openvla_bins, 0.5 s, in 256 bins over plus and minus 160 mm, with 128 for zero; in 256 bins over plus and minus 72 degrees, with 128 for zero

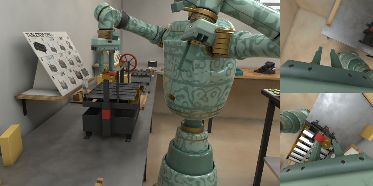R -139 -103 939, -3 96 26, -72 16 -68, 38. L 120 -72 623, -36 93 10, -10 -14 99, 28. Base. Camera 484, 3 -96 -27

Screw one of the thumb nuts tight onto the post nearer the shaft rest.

128 128 128 128 115 125 0 128 128 128 128 128 128 64 128 128 128
